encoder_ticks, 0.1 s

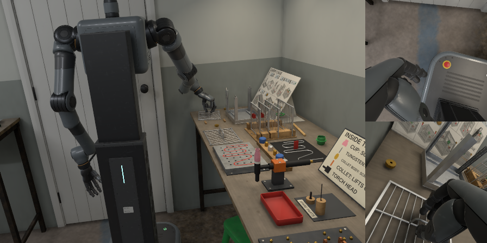R joints 32 25 -31 42 8 -84 123, 564 -442 857, 0 0 -100, -27 -96 0, 19, tips 17 29 124, 25 65 125, 6 65 125, -13 40 67. L joints -30 8 -17 63 26 -35 40, 70 200 611, -40 -65 -65, -47 -47 75, 96, tips 17 13 122, 29 -106 123, 6 -107 125, -18 -107 121. Torso joints 851. Base. Camera -1341 -319 1440, 95 3 -32, 1 -100 -7
2411,2327,1697,2527,2134,1094,3448,19,17,29,124,25,65,125,6,65,125,-13,40,67,1707,2141,1860,2760,2347,1650,2502,96,17,13,122,29,-106,123,6,-107,125,-18,-107,121,851,0,0,2048

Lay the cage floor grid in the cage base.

2413,2324,1695,2517,2133,1102,3451,10,17,34,124,24,60,125,6,60,125,-13,40,67,1706,2141,1860,2760,2347,1650,2502,96,17,13,122,29,-106,123,6,-107,125,-18,-107,121,851,0,0,2048
